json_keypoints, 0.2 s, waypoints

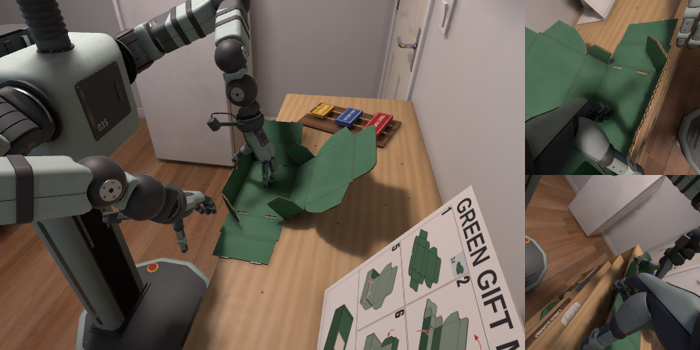R 358 -152 913, 13 5 -99, 2 100 5, 81, tips 13 -11 103, 17 89 104, 4 90 105, -11 90 103. L 423 56 911, -37 10 -92, -87 32 38, 81, tips 12 12 102, 18 -89 104, 2 -84 105, -11 -90 102. Base. Camera 611 -584 1399, -19 78 -60, 98 22 -4
{"right": {"points": [341.7, -158.5, 1032.2, 356.4, -202.6, 910.6, 358.8, -102.1, 916.2], "thumb": [12.8, -10.7, 103.2], "index": [17.5, 89.4, 104.1], "middle": [3.6, 89.8, 105.1], "ring": [-10.6, 90.0, 102.5]}, "left": {"points": [467.1, 43.8, 1022.2, 379.2, 71.9, 930.4, 466.6, 39.9, 892.2], "thumb": [11.9, 12.5, 102.3], "index": [17.6, -89.2, 104.2], "middle": [2.1, -84.1, 104.8], "ring": [-10.8, -89.6, 102.4]}, "base": [0.0, 0.0, 0.000]}

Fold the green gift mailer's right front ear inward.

{"right": {"points": [368.8, -155.9, 1029.2, 376.7, -199.2, 906.8, 379.4, -98.8, 912.8], "thumb": [12.8, -10.8, 103.5], "index": [17.4, 89.6, 104.2], "middle": [3.6, 90.0, 105.1], "ring": [-10.5, 89.9, 102.6]}, "left": {"points": [466.6, 43.5, 1013.2, 376.6, 72.4, 923.8, 462.8, 40.0, 883.2], "thumb": [12.8, 9.5, 103.3], "index": [17.5, -89.2, 104.2], "middle": [4.1, -92.1, 104.8], "ring": [-10.9, -90.5, 102.2]}, "base": [0.1, -0.1, 0.000]}
